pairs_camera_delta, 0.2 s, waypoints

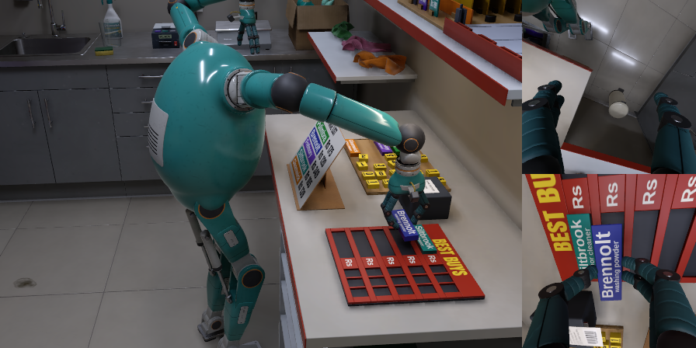R 368 119 1410, 8 87 49, -99 11 -3, 31, tips 0 -24 145, 12 24 146, -12 25 146. L -55 -510 2193, -1 89 45, -44 -41 80, 126, tips 0 75 145, 12 -74 147, -12 -74 147. Base. Camera 822, -1 -89 -46

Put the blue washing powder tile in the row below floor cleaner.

R: position x=-4 y=+20 z=-8 rotation rx=-0.2 ry=+0.1 rz=-0.1 grip=-14 thumb thumb_x=+0 thumb_y=+9 thumb_z=-3 index index_x=+0 index_y=-7 index_z=-2 middle middle_x=+0 middle_y=-7 middle_z=-2 | L: position x=+0 y=-1 z=+1 rotation rx=+0.1 ry=-0.1 rz=-0.1 | base forward=+0 left=+0 turn_left=+0.0
